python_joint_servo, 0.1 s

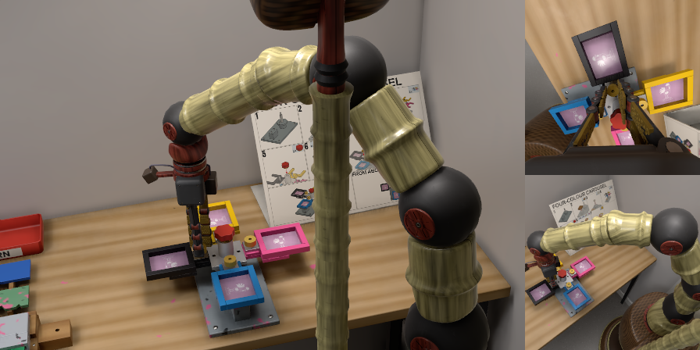R joints -42 8 27 90 0 56 140, 444 377 107, -1 0 -100, 99 -14 -1, 22. Torso joints 121. Camera -799 341 1059, 84 -7 -54, -11 -99 -5
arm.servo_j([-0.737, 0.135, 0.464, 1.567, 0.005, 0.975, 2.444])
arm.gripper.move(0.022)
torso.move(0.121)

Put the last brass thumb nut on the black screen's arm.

arm.servo_j([-0.739, 0.140, 0.463, 1.563, 0.007, 0.980, 2.653])
arm.gripper.move(0.033)
